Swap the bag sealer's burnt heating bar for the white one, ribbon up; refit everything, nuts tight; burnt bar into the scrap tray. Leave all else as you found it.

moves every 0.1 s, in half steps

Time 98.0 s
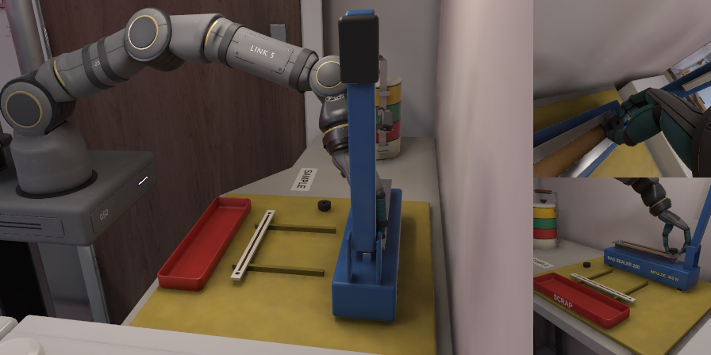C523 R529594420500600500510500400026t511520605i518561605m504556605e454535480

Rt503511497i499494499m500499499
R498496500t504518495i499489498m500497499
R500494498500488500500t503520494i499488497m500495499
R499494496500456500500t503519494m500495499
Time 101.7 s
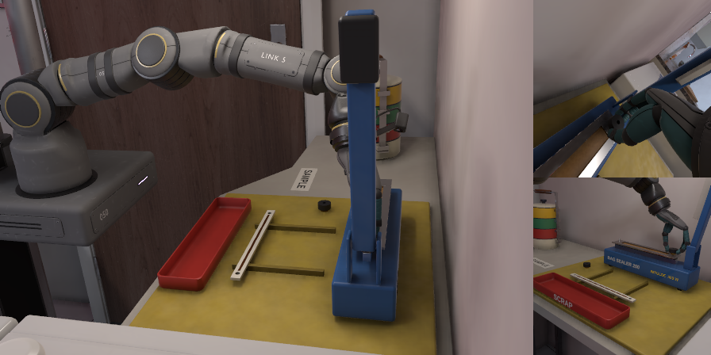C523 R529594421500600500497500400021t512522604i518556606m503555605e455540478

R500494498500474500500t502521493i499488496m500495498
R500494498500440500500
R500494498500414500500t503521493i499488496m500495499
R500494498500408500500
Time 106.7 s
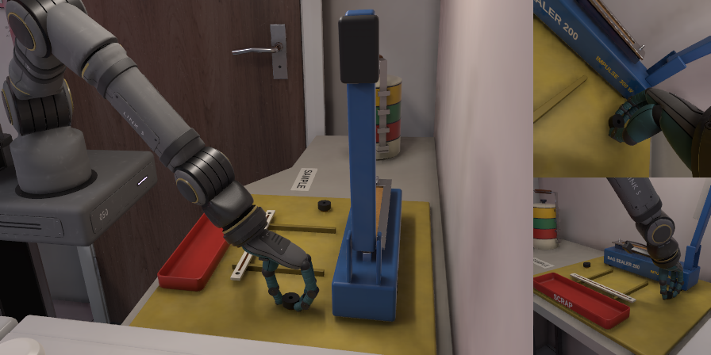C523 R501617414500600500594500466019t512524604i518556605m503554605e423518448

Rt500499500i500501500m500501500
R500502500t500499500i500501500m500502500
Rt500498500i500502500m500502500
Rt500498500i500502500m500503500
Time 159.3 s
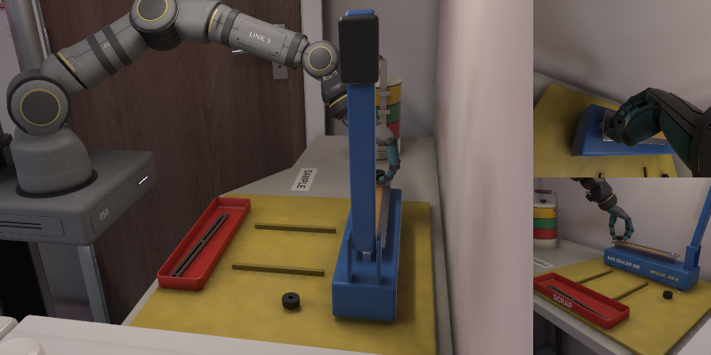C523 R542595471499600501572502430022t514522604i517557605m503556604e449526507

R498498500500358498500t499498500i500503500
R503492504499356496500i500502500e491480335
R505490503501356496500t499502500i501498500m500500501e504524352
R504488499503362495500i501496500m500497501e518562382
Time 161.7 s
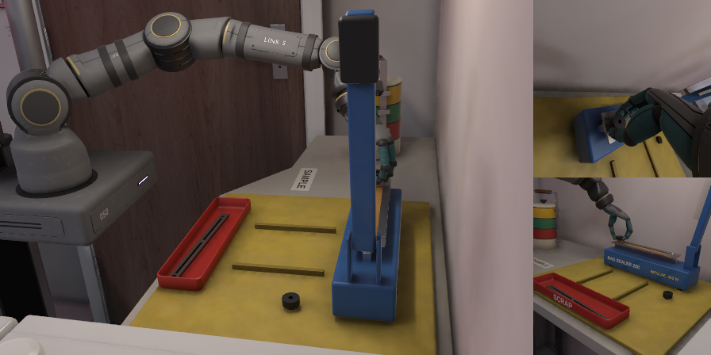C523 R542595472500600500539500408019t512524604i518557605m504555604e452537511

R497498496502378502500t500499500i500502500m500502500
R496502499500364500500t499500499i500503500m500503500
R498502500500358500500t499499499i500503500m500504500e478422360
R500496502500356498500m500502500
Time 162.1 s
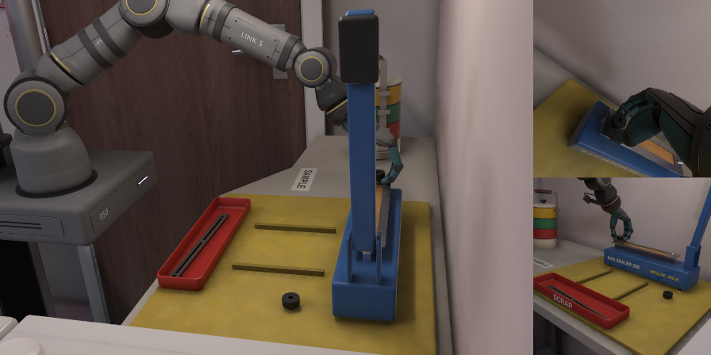C523 R542596471498600501593502464024t512522604i518560605m503558604e447520499

R502490502501356496500i500502500
R504488499501360496500t501503501i500497501m500497501
R504488497503366495500t501503501
R501492496503416495500m500503501
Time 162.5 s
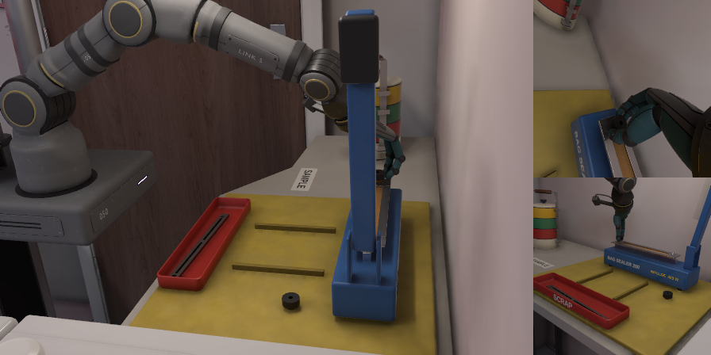C523 R542595472498600499594502534025t512521604i518560605m503558604e448524475

R501496496504494497500t501509498i500494499m500498500
R500500498502568500500t503530487i499481492m500491496
R498500500500614500500t505538480i499475489m500486495
R498500500500634500500t505536481i499478490
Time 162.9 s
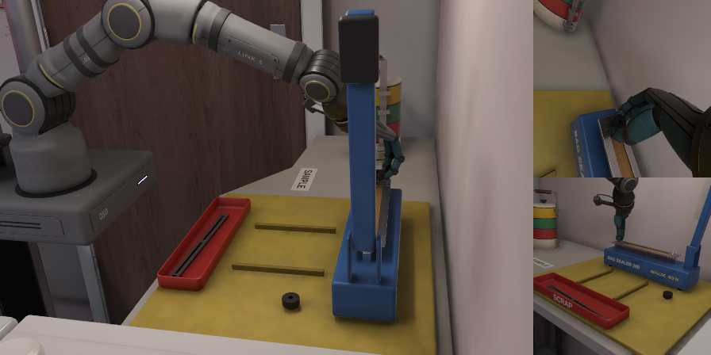C523 R542595472499600499596501527017t512525604i518555605m503555604e447521478

R500500498500642498500t505535482i499477490m501489496
R501498496500644498500t505531485i499478491m501490497
R501496496498644498500t504527488i500481493m501491497
R502494498496640499500t504522492i497485495m501493498
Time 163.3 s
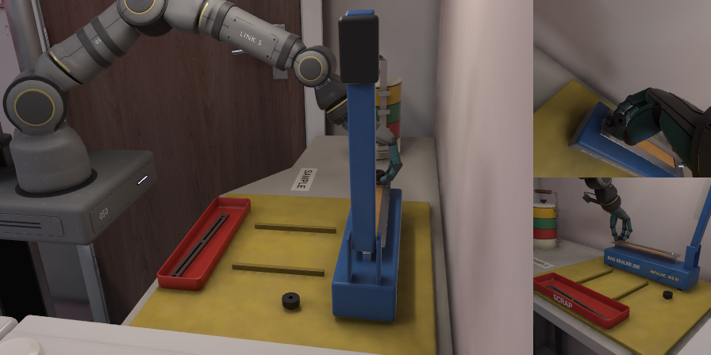C523 R542595472498600502585503448016t512526603i521555605m503555604e448523504

R504494497495634497500t503516495i496489497m501495499
R502494498495584497500t501509498i498494499m500498500
R500496498496506499500t500501500i502499500m499500500e500512512
R497498496498432500500t500501499i502501499m500501499
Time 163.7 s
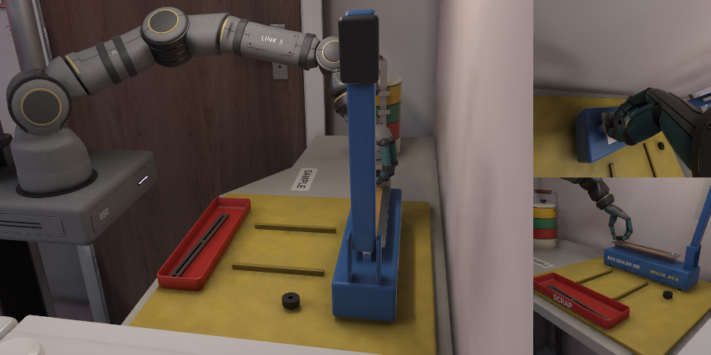C523 R542595472500600501547501412019t512523604i519555605m503555605e452536512

R497500496500386500500t500501499i502502499m500502499
R497502496500366500500t499500499i501503500m500503500
R498502500500358500500t499499499i501503500m500504500
R500496502500356498500t500495500i499505501m500504501
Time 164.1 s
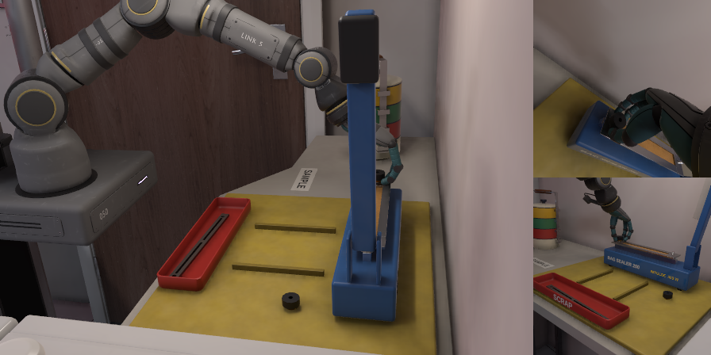C523 R542596471498600501593502464023t512522604i521558605m503558604e447521499

R503490504501356496500i498506501
R504488501503360495500t500502501i496498501m500497501
R504488499503366495500
R501492496503416495500i498494500m500495500
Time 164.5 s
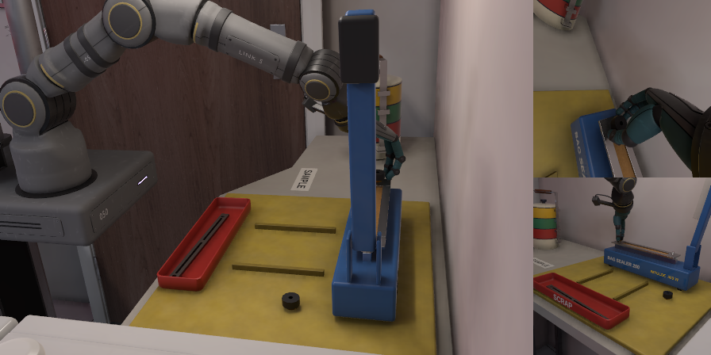C523 R542595472499600499590502543025t512521604i518559606m503558605e448524475

R499496494504494497500t501509498i499493498m500497499
R500498498502568500500t503530488i499481493m501491496e481450545
R498500500500614500500t504536482i499477490m501489495
R498500498500634500500t504528488i500483494m500493497
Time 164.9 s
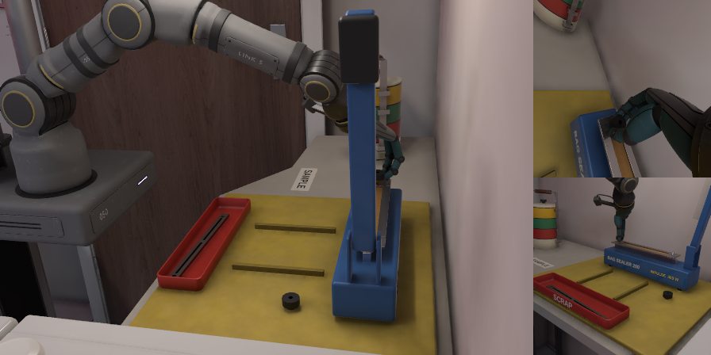C523 R542595472499600500596501527018t511524604i516555605m504554604e447521478

R497500496500642500500i501482493m500493497
R499498496500644498500t505525489
R502496498498644498500t504522491i500484494
R502494498496640499500t503518493i499486495m500494498
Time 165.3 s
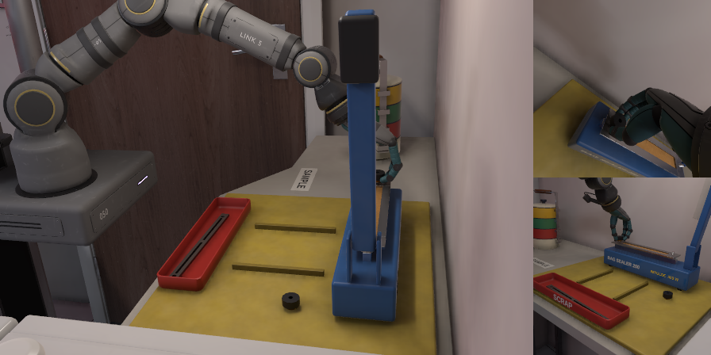C523 R542595471499600502585502448018t513525604i518556605m503555604e448523504

R502494500494632499500t502517494i499488496m500496498
R502494500494584499500t501509498i500494499m500498500
R500496500496506499500t500501500i500501500m500501500
R500496498498432498500t501500500i500502500m500501500
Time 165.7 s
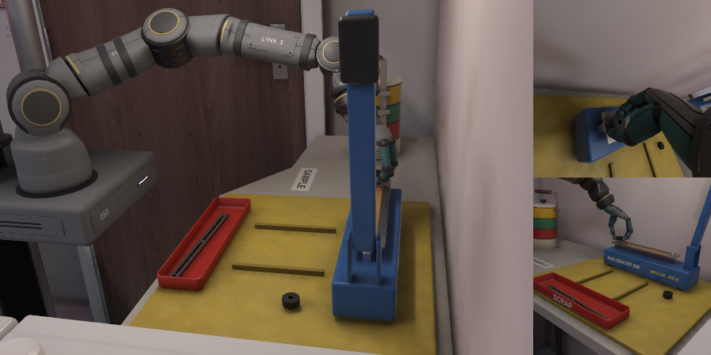C523 R542595472500600501547501412020t512523604i518556605m503555604e452536512

R497500496500386500500t501500499i500503500m500502499
R496502499500366500500t500500499i500503500m500503500
R498502498500358500500t500499499i500503500m500503500
R500496502500356498500t500498500e485458334
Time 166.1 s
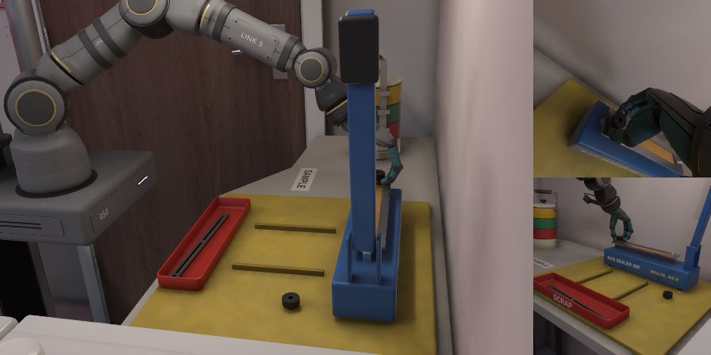C523 R542596471498600501593502463024t513522603i518560605m503557604e447520499

R503490504502356498500
R504490501501360496500t500502501i500497501m501497501
R504488497503366495500
R501492494503414495500i500496501
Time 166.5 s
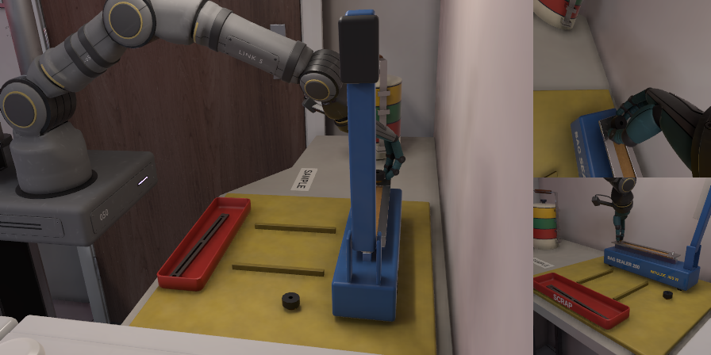C523 R542595472498600498594502534025t513521604i518559605m503557605e448524475

R499494494504494497500t500509498i500494498m500498499
R500498498502568500500t502528489i499482494m500492497
R498500500500614502500t503532486i499480492m500491496
R498502500500634500500t505533484i499479492m500490496
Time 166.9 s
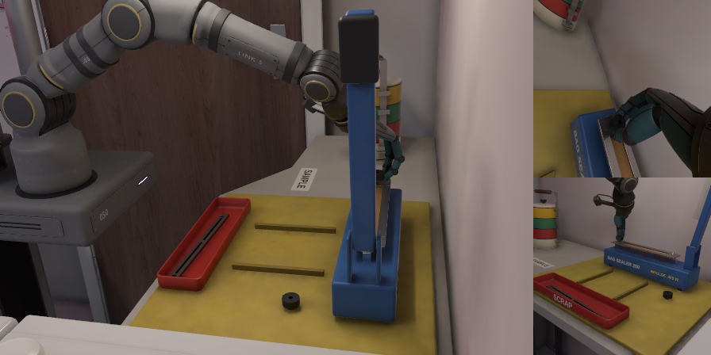C523 R542595472499600499596501527018t512524604i517556605m503554604e446521478

R498502498500642500500t505533484i500479491
R499500496500644498500t505530486i500480492m501491496
R501496496498644498500t504526489i501482493m501492497
R502494498495640497500t503522492i500485495m501494498
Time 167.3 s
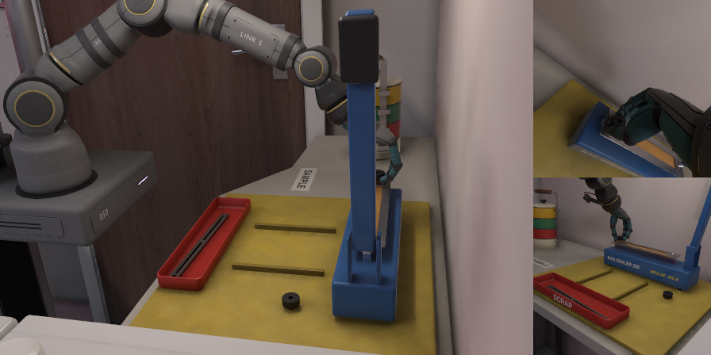C523 R542595471498600502585503448018t514525604i517556605m504554604e448523504

R502494500495632497500t501519493i501487496m500496499
R502496500496606499500t500516495i499490497m500497499
R500498500496564499500t501513496i499493498m500498499
Rt503511497i499495498m500498499
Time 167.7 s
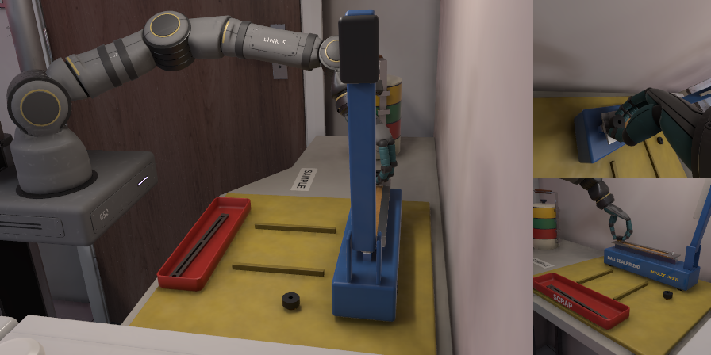C523 R542595472500600501540501408019t512524604i518555605m504555604e453539510

Rt503510497i500495499m500498499
Rt503513496i500492498m500497499
Rt504521493i499486496m500494498
R500496498500494500500t503519493i499487496
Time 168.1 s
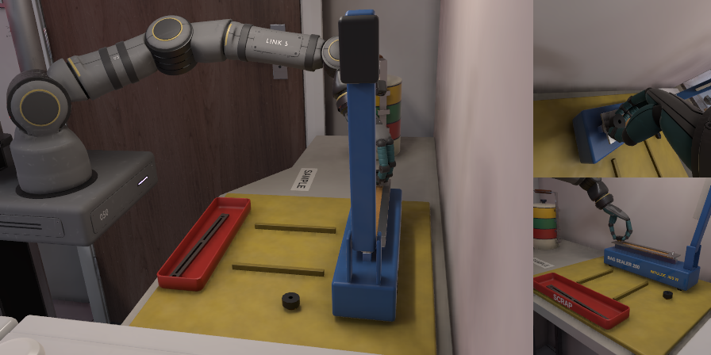C523 R542595472500600500534500406019t513524604i518556605m504555605e454540510

R500496498500462500500t501507498i500496499m500498499e485468519
R500496498500422502500t500499500i500501500m500501500
R497498496500388502500t500498500i500502500m500502500
R497502496500370500500t499498500i500503500m500503500
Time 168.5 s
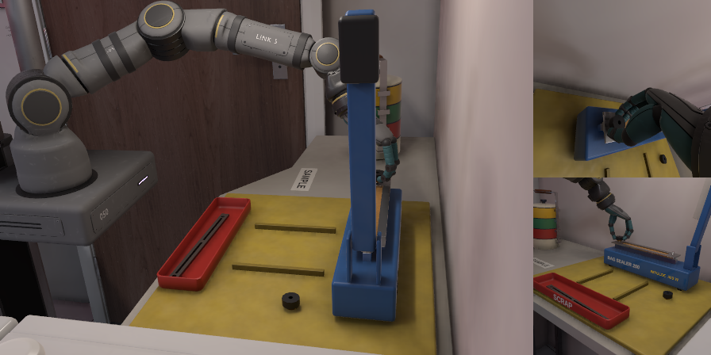C523 R542595472499600501565501424022t514522604i518557605m503556604e450531511

R496504499502362500500t499498500i500503500m500504500
R498500502502358498500t499498500i500503500
R503492504502356498500
R504490501501358496500t500502501i500498501m500498501
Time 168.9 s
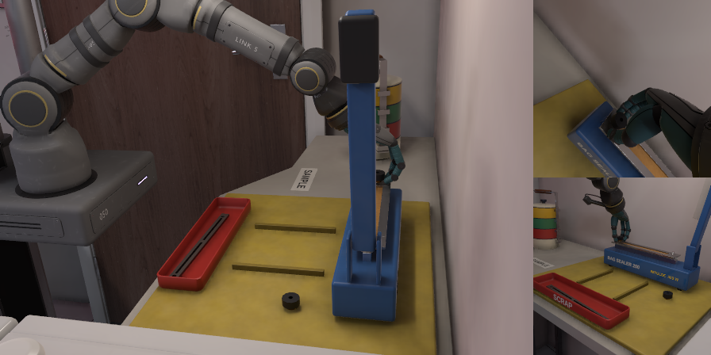C523 R542596471498600500599502484027t513520604i518560605m503559604e446519488

R504490499503364495500t500504501i500496501m500496501
R501490496504384497500t500504500i500496500
R499494494504454497500t501510497i500493498m500498499
R499498496504532499500t503530487i499482493m500492496
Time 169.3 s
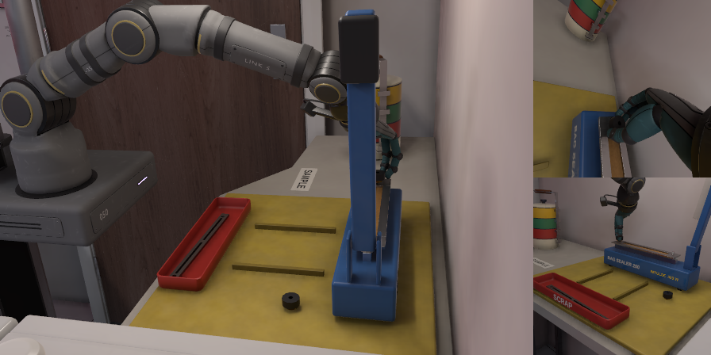C523 R542595472500600499582501557021t514522605i518556605m503556605e449528472

R498500500502596500500t503535483i499479491m500490495e478434568
R498500500500628500500t502529487i499483493m500493497
R500500498500640500500t503530486i500481492m501492497
R499500496500644500500t504528487i500481493m501493497
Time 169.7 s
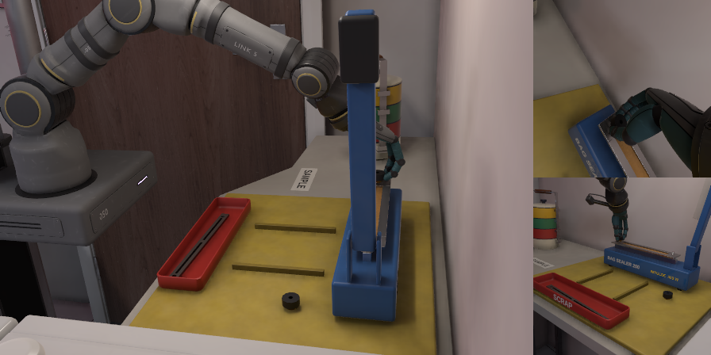C523 R542595472498600500600502498017t512526603i518556604m503555604e446518487

R501498494500644498500t504525490i499482494
R501496496498644498500t503521492i498486496m501494498
R501494496495638497500t502518493i498487496m501495499
R502494498495618497500t500514495i499491497m500497499
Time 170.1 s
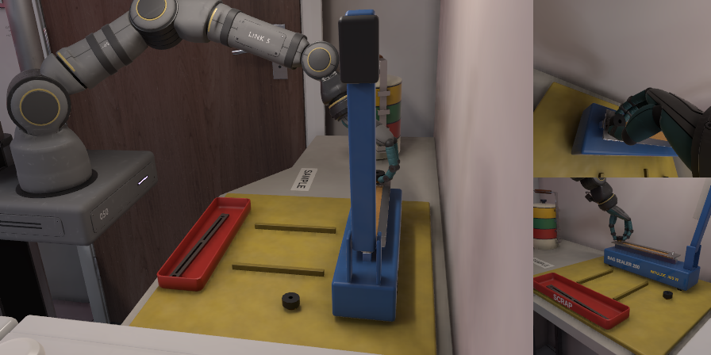C523 R542595472499600502567502425018t514525604i518556605m504555604e450530510

R500496498495548497500t500505498i500497499m500499499
R499498496498470498500t500501500i500501500m499501500
R497498496500406500500t501500500i500502500
R497502496500374502500t500500499i500503500m500502500
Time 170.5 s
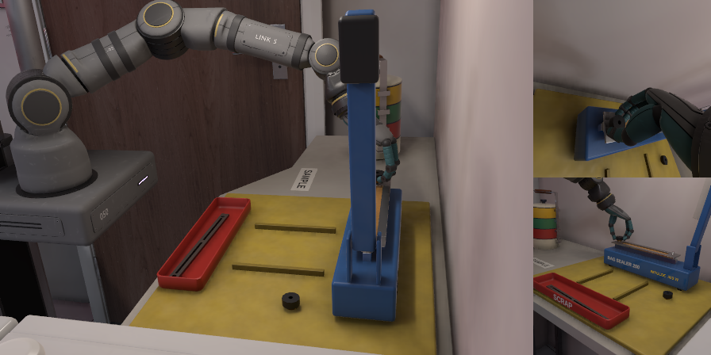C523 R542595472500600501565501424021t515522604i518557605m503556604e450530511

R496502499500362500500t499500499i500503500m500503500
R498500500500358498500t499498500i500504500m500504500
R501492504500356498500i500504500m500501500e491480335
R502490502501358496500t498499501i500499501m501499501e504524352
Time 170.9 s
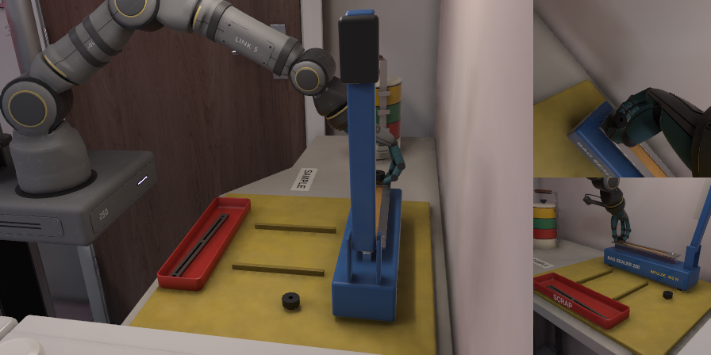C523 R541596471498600499600502495026t514521604i518561605m503559604e446518488

R504490499503364495500t498502501i500497501
R503492495505384495500m500497501
R501494496504454497500t500503500i500495500m500497501
R499498496502532500500t502522493i499486496m500494498
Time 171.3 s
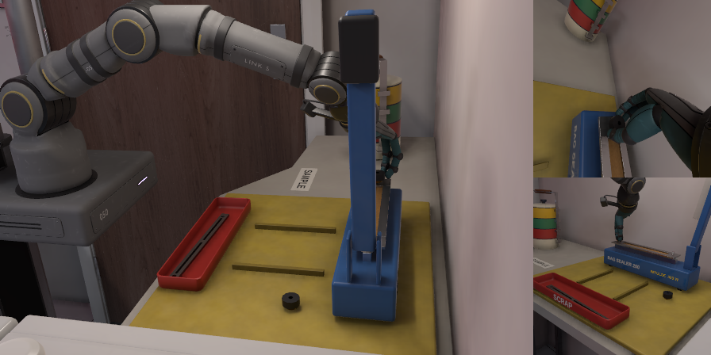C523 R542595472500600499583501555024t513521605i518558606m503557605e449528472

R498500500502596502500t505539480i499475489m500488495
R498502500500628502500t506541476i499474487m500488494
R498502498500640500500t506536482i497478491m501489496
R500500498500644498500t506528488i495484494m501490496
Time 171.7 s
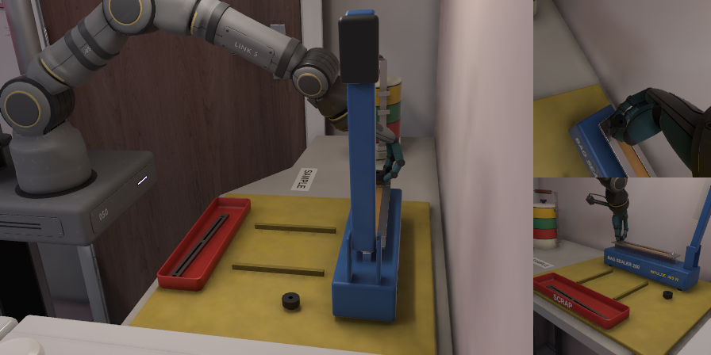C523 R542595472498600500600502497016t511526604i518555605m503555604e446519487

R501498494500644498500t506520493i499487496m501493498
R501496494498642498500t502512497i502490498m501496499
R502494498496636499500t499506499i501494499m501499500
R502496500494618499500t499505499i500496499
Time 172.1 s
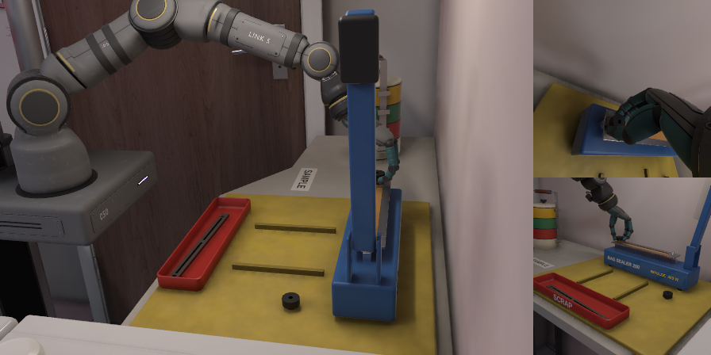C523 R542595471499600502566502425019t514523605i518555605m503554605e450530510

R500496500496548499500t500503499i500499500
R498498498498468498500t502502499i499501500m499500499
R497500496500402500500t502501499i499503500m499501499
R495502497500372500500t501500500i500503500m499502500
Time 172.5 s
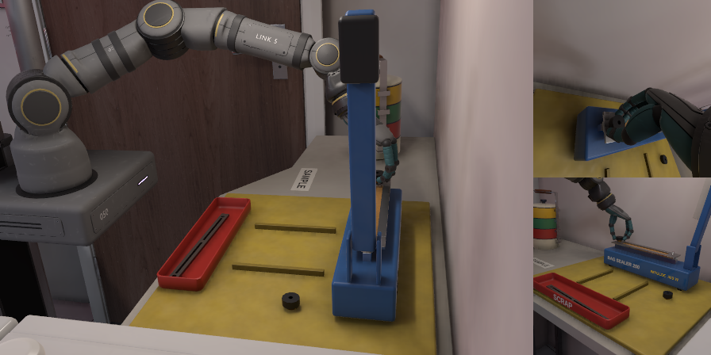C523 R542595471499600501565501424021t515522605i518557605m503555604e450530511

R496502499500362500500t500499500i500503500m500503501
R498498502500358498500t499495500i500505500m500505501e480438345
R501494504500356498500t498495500i500505500
R505492503501356496500t497502500i501500500m501497500
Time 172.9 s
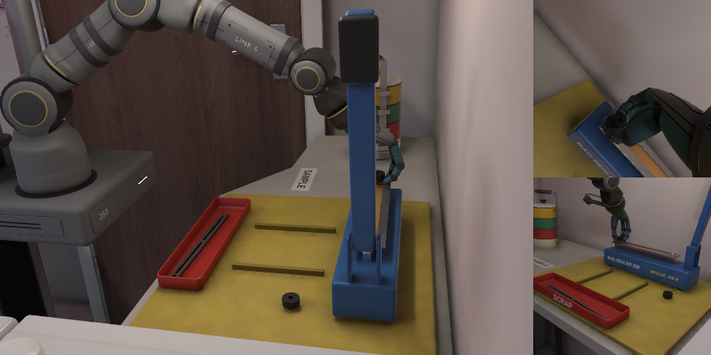C523 R541596472497600499600502494029t515519604i517562605m503559605e446519488

R504490499503362495500t499513498i500492499m501495499
R503492495505384495500t500515497i500490498
R501494496504454497500t501513497i499491498m500497499
R502496498502532498500t499513497i500494499m500496499
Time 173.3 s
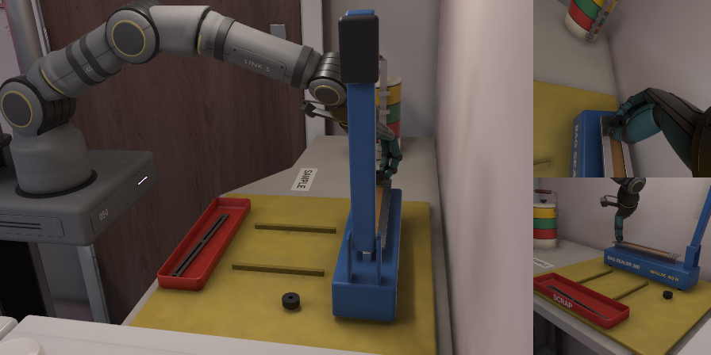C523 R542595472499600500583501556020t515523604i518556604m503556605e449528472

R500498500500596500500t498514496i500494499
R500500498500628500500t498516495i500493498m500496499
R499500496500640500500t500517495i499492498m501494499
R499500494500642498500t501518494i499491497m501493498
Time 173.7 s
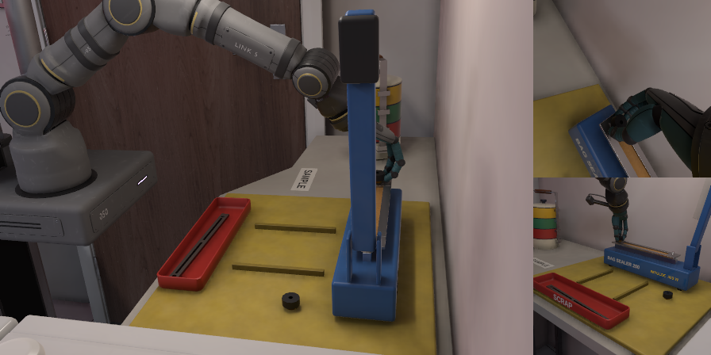C523 R542596472498600500600502497018t513525604i518555605m503556605e446519486

R501496494500644498500i499490497
R501494494497642496500t501518494i499488497m500492497
R501494496496638499500t500519493i499487496m500492497
R501494496494624499500t500521492m500492497
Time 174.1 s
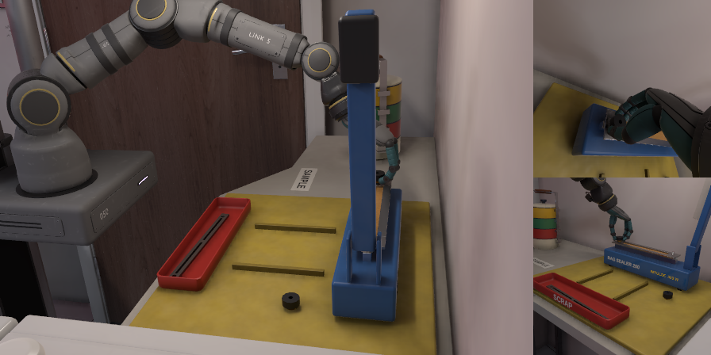C523 R542595472499600502566502425018t514524604i518555605m503555605e450529510

R497496496496586499500t499518494i499490497m500494498
R497496496496546499500t499515495i499493498m500496498
Rt499513497i499495499m500497499
R495496497t499509497i499497499
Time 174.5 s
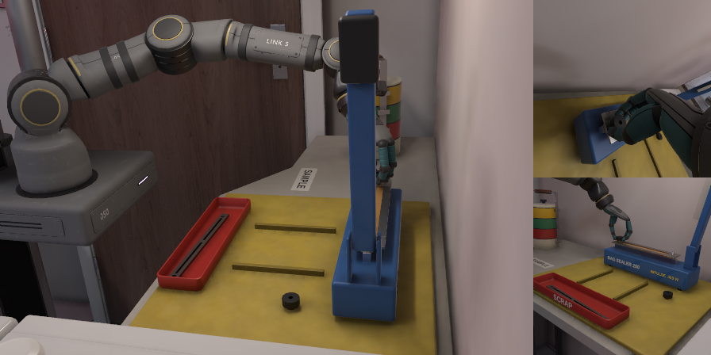C523 R543595472500600501535500406018t513524604i518555605m503555605e454540510

Rt499507498i499498499m501498499
Rt499506498i500498499
hold
R497496496500480502500t500503500i500498500m500498500e490486512
R497496496500442502500t500501500i499500500m499500500
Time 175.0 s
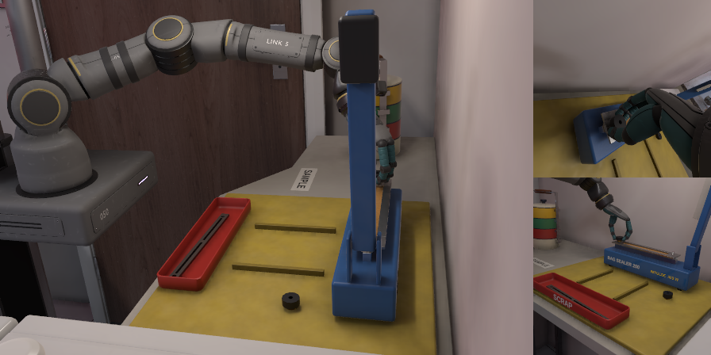C523 R543595472500600500536500407020t513523604i518556605m504556605e453539511

R497496496500402500500t500499500i500501500m499501500
R495500497502376500500t499499500i500502500m500502500
R495504497500364500500t499499500i500503500m500503500
R498502498500358500500t499498500i500503500m500503500
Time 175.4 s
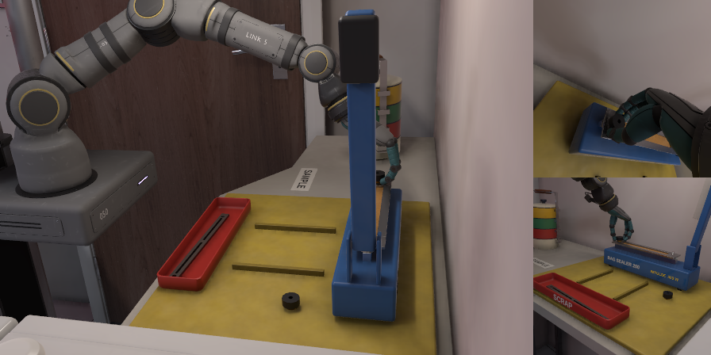C523 R542596471499600501584502446024t513521605i518558605m503558605e448524505

R500496502500356498500t500497500i500504500m500504500
R503494504502356498500
R504492501503360495500t499502499i500496500m500496500
R504490499503368495500t499502499i500496500
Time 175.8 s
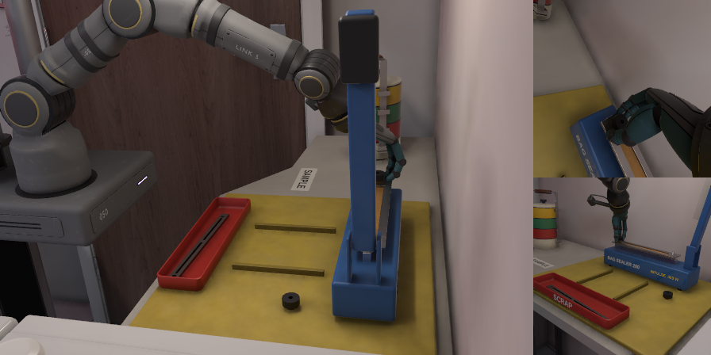C523 R542596472498600499597502526030t514518605i518561605m503560605e447521479

R501492494t499502500i500496500
R499496494504494497500i500501500m501500500
R498500498502568500500t502521494i499488497m501495498
R498500500500616502500t505541479i499474489m501487494e477430590
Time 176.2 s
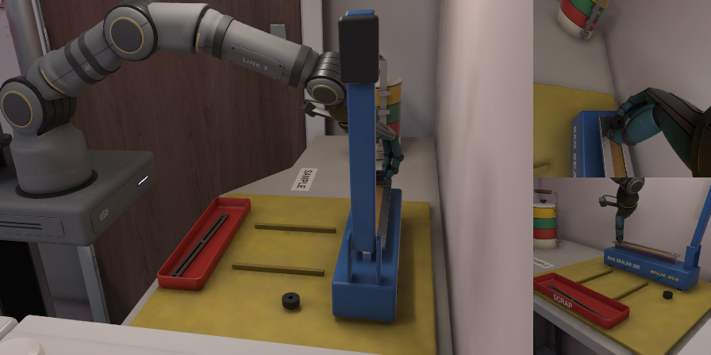C523 R542595471500600499589501545022t513522604i518557605m504556605e447525473

R498500500500634500500t507547470i499469484m500483492
R500500498500642500500t507541475i499472486m500485493
R499498496500644498500t507537479i499474488m501485494
R501496496498644498500t506532484i498478491m502487495
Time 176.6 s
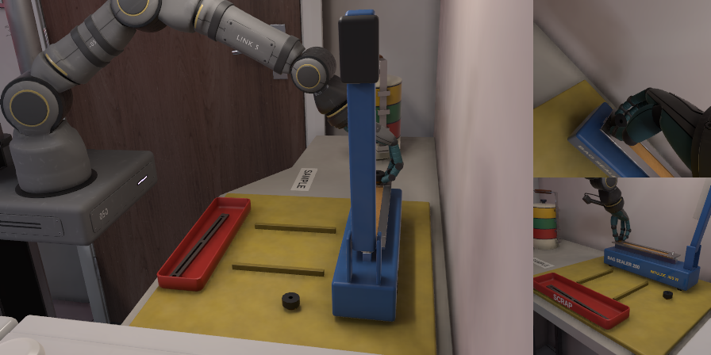C523 R542596472498600501595502467016t512526603i519555604m503554604e447520497

R501494496495640497500t505526489i498482494m501491497
R502494498495632497500t502519493i500487496m500494498
Rt498511497i502492498m500498499
R500496498496506499500t497501500i501500500m501501500
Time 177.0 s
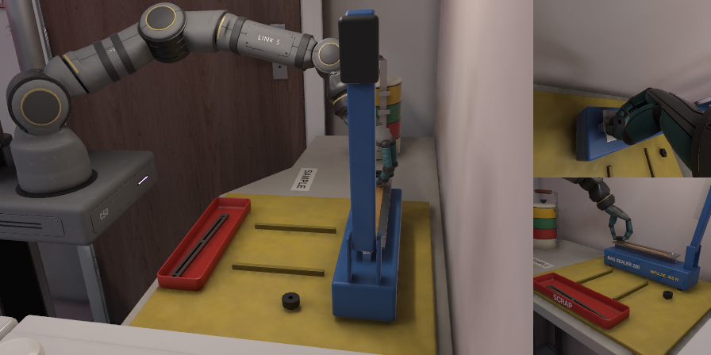C523 R542595472500600501548501412018t515524604i517556605m503553604e452535511

R500496498498432500500t499500500i500501500m501501500
R497500496500386502500t500500499i500502500m501502500
R496502499500366500500t500500499i500503500m500503500
R498502500500360500500t499499499i500503500m500503500e478424356
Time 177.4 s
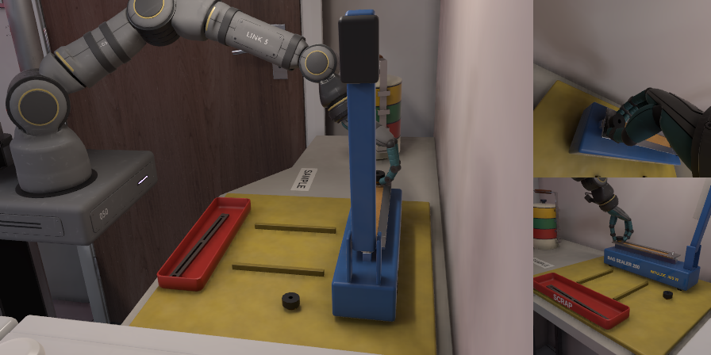C523 R542596471498600501584502446023t514522604i516558605m504556605e448524505

R501496504500356498500t499494500i500506500m500505500
R503494504502356498500t498494500i501506500
R502492502503360495500t498498501i501501501m500501501
R504490497503366495500t501523494i501485497m500492498
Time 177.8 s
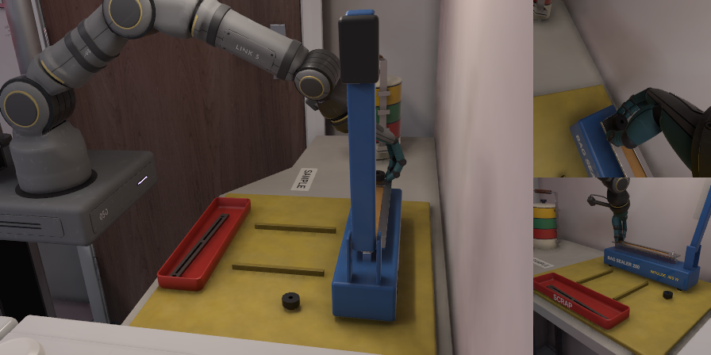C523 R542596472498600499597502526032t513517604i517564605m504560605e447521479

R501492496503416495500t505544479i500469489m500484494
R499496494504494497500t509551463i499463480m501479490
R502498498502568500500t506546467i500471484m501484493
R502498500500614500500t505544470i500471485e479432590
